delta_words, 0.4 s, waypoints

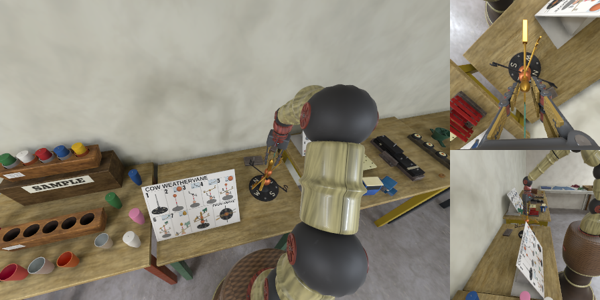R 236 718 582, -1 100 0, -91 -1 41, 30. Base. Camera 1741, 0 74 67, 100 0 0

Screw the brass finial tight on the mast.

R left 1 up 1 near 1 ccw 52 B500500500
